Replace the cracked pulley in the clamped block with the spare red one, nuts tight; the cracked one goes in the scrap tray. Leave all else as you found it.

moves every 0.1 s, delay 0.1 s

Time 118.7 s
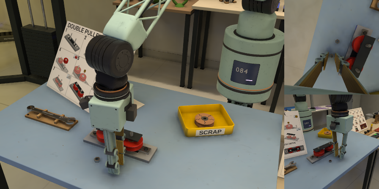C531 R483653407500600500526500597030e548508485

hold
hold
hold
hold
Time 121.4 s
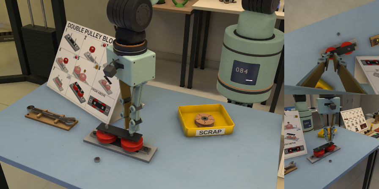C531 R494634428500600500438500578016e556480500

hold
hold
R500504500
R500508500
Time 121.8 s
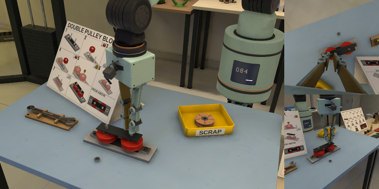C531 R494634428500600500438500578016e556480500

R500510500
R500508500
hold
R500502500
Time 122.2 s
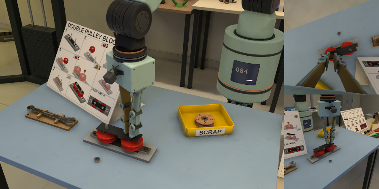C531 R494637428500600500438500578016e555482499

hold
hold
R500502500500517500500
R500502500500534500500
R500502500500541500500
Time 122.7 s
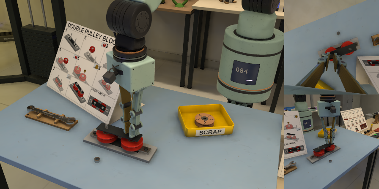C531 R494637428500600500446500584016e555482499

R500502500500541500500
R500502500500541500500
R500502500500541500500
R500502500500542500500
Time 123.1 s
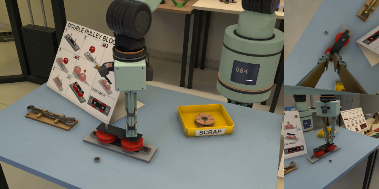C531 R494637428500600500503500600016e555482499

R500502500500541500500
R500502500500541500500
R500502500500541500500
R500502500500541500500
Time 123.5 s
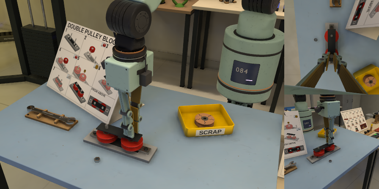C531 R494637428500600500567500575016e555482499

R500502500500541500500
R500502500500541500500
R500502500500542500500
R500501500500541500500
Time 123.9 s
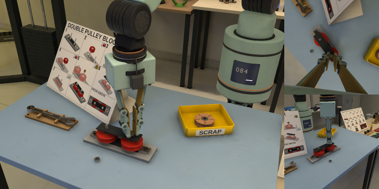C531 R494637428500600500595500530016e555482499

R500501500500541500500
R500501500500541500500
R500501500500541500500
R500501500500541500500
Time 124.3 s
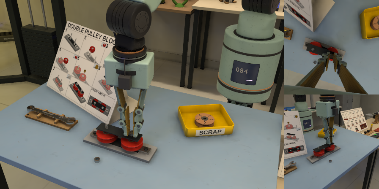C531 R494637428500600500595500470016e555482499

R500501500500541500500
R500501500500542500500
R500501500500541500500
R500501500500541500500
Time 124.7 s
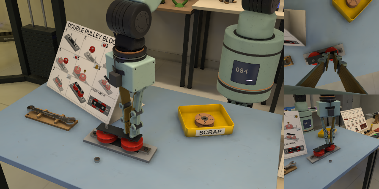C531 R494637428500600500560500420016e555481499

R500501500500541500500
R500501500500541500500
R500501500500541500500
R500501500500541500500
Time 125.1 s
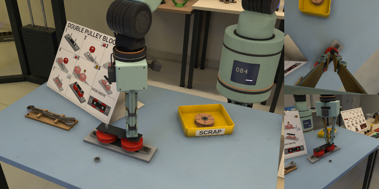C531 R494637428500600500503500400016e555481499

R500501500500541500500
R500501500500541500500
R500501500500541500500
R500501501500541500500
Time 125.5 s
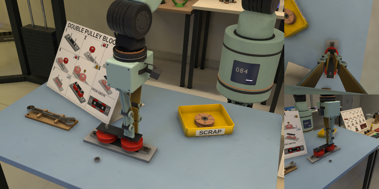C531 R494637428500600500438500422016e555481499

R500501501500540500500
R500501501500540500500
R500501501500541500500
R500501501500541500500
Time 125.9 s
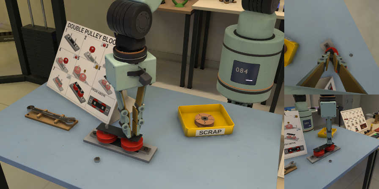C531 R494637428500600500404500471016e555481499

R500501501500541500500
R500501501500540500500
R500501501500540500500
R500500501500530500500
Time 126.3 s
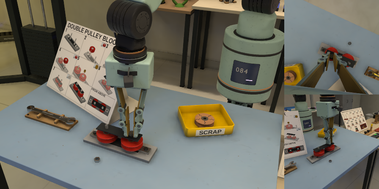C531 R494638428500600500403500524016e555482499

R500500501500514500500
hold
hold
R500500501500500500512
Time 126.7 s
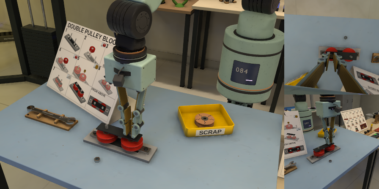C531 R494638428500600500413500550016e555481499

hold
hold
R500500500500499500500
R500500500
hold
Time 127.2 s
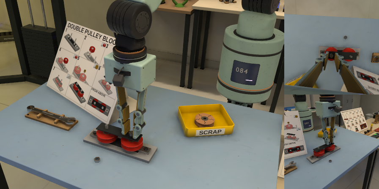C531 R494638428500600500413500550028e555481499

R500500500500496500500
R500500500500481500500
R500500500500466500500
R500500500500460500500
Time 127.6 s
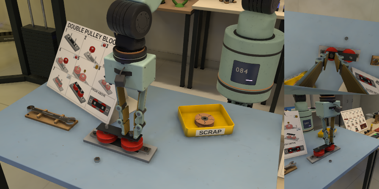C531 R494638428500600500408500539028e555481499

R500500500500459500500
R500500500500459500500
R500500500500459500500
R500500500500459500500
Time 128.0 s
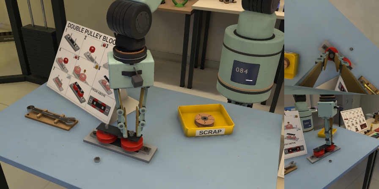C531 R494638428500600500404500471028e555481499

R500500500500459500500
R500500500500459500500
R500500500500459500500
R500500500500459500500
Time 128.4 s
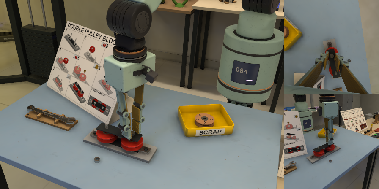C531 R494638428500600500439500420028e555481499

R500500500500459500500
R500500500500459500500
R500500500500459500500
R500500500500459500500
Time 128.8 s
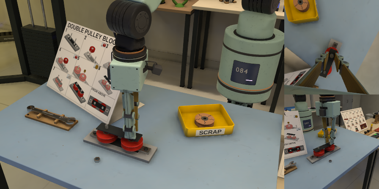C531 R494638428500600500498500400028e555481499

R500500500500460500500
R500500500500459500500
R500500500500459501500
R500500500500459501500
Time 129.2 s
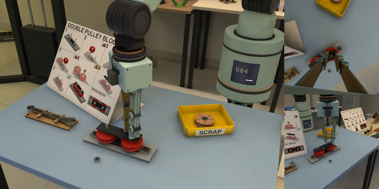C531 R494638428500600500556500417028e555481499

R500499500500459500500
R500500500500459500500
R500500500500459500500
R500500500500459500500
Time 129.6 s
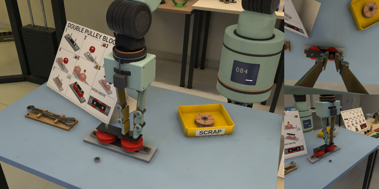C531 R494638428500600500591500458028e555481499

R500500500500459500500
R500500500500459500500
R500500500500459500500
R500500500500459500500
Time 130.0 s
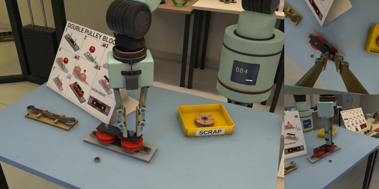C531 R494637428500600500596500527028e555481499

R500500500500460500500
R500500500500459501500
R500500500500459501500
R500500500500459500500
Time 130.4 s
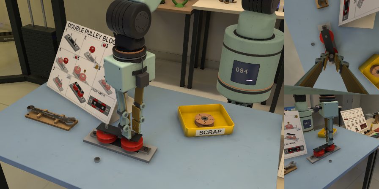C531 R494638428500600500562500578028e555481499

R500500500500459500500
R500500500500459500500
R500499500500469500500
R500500500500485500500
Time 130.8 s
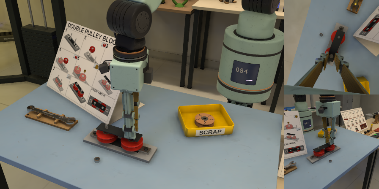C531 R494637428500600500507500600028e555481499

hold
hold
R500500500500500500482
hold
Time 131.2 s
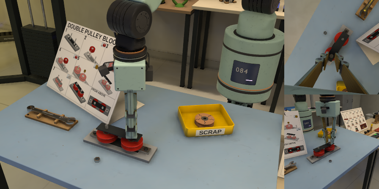C531 R494638428500600500499500600028e555481499

hold
hold
hold
hold
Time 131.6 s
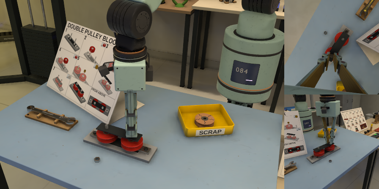C531 R494637428500600500499500600016e555481499

R500500500500510500493
R500500500500526500504
R500500500500537500500
R500500500500541500500
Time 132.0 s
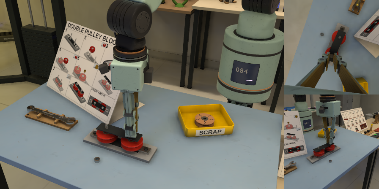C531 R494638428500600500532500595016e555481499

R500500501500542500500
R500500501500541500500
R500500501500541499500
R500500501500541499500
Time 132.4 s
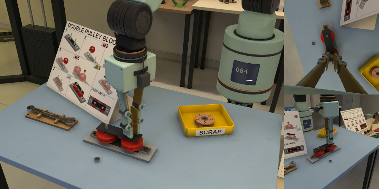C531 R494638428500600500581500558016e555481499

R500500501500541500500
R500500501501541500500
R500500501500541500500
R500500501500541500500
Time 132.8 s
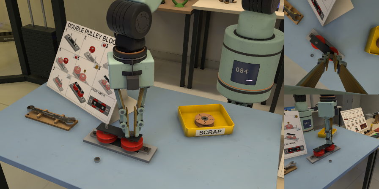C531 R494638428500600500600500500016e555481499

R500500501500541500500
R500500501501541499500
R500500501500541500500
R500500501500541500500
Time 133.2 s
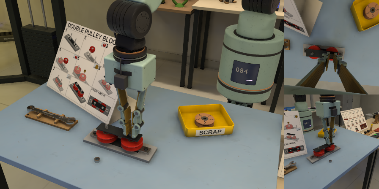C531 R494638428500600500581500441016e555481499

R500500501500541500500
R500500501500541499500
R500500501500541499500
R500500501500541499500
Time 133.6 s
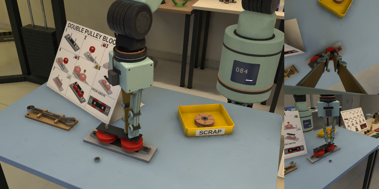C531 R494638428500600500539500408016e555481499

R500500501500541500500
R500500501500541500500
R500500500500541500500
R500500500500541500500
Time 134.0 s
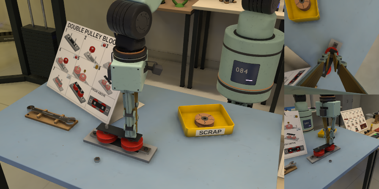C531 R494638428500600500470500405016e555482499

R500500500500541500500
R500500501500541500500
R500500500500541500500
R500500500500541500500
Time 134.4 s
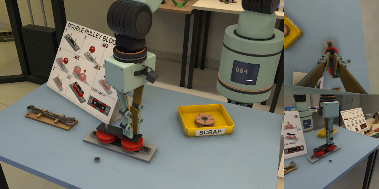C531 R494638428500600500425500434016e555482499

R500500500500541500500
R500500500500541500500
R500500500500541500500
R500500500500541500500
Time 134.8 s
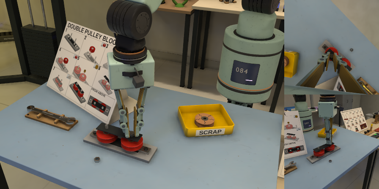C531 R494638428500600500400500498016e555482499

R500500500500541500500
R500500500500539500500
R500500500500525500500
R500500500500509500500
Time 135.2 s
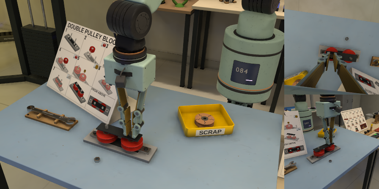C531 R494638428500600500412500547016e555482499

hold
hold
R500500500500500500512
hold
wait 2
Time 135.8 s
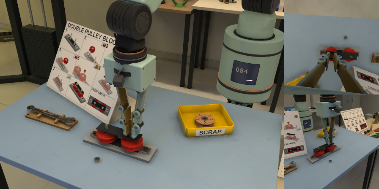C531 R494638428500600500413500550018e555482499

R500500500500498500500
R500500500500484500500
R500500500500468500500
R500500500500460500500
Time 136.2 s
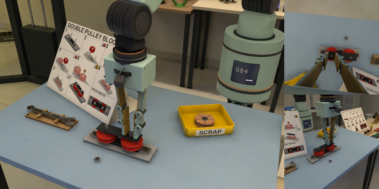C531 R494638428500600500409500541028e555482499

R500500500500459500500
R500500500500459500500
R500500500500459500500
R500500500500459500500
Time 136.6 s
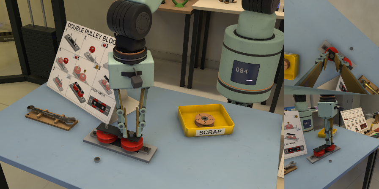C531 R494638428500600500404500473028e555482499

R500500500500459500500
R500500500500459500500
R500500501500460499500
R500500501500460499500
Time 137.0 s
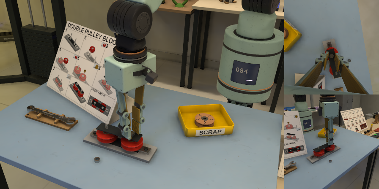C531 R494638428500600500437500422028e555482499

R500500500500459500500
R500500499500459500500
R500500500500459500500
R500500500500459500500
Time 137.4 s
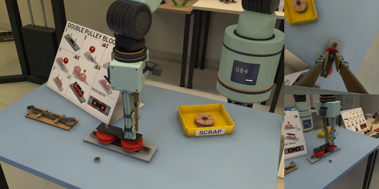C531 R494638428500600500486500401028e555482499

R500500500500459500500
R500500500500459500500
R500500500500459500500
R500499500500459500500
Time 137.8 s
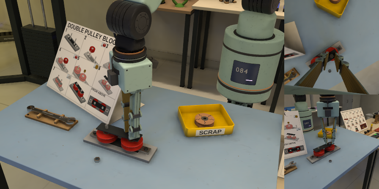C531 R494638428500600500554500416028e555482499

R500500500500459500500
R500501500500459500500
R500500500500459500500
R500500500500459500500
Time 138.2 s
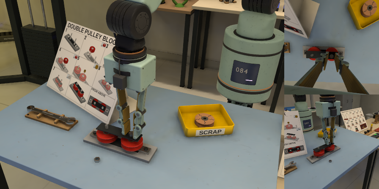C531 R494638428500600500590500456028e555482499

R500500500500460500500
R500500500500460500500
R500500500500459500500
R500500500500459500500
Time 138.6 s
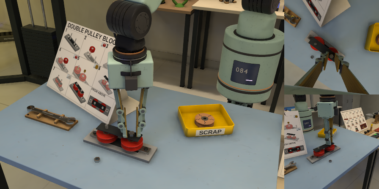C531 R494638428500600500597500524028e555482499

R500500500500459500500
R500500500500459500500
R500500500500459500500
R500500500500459500500
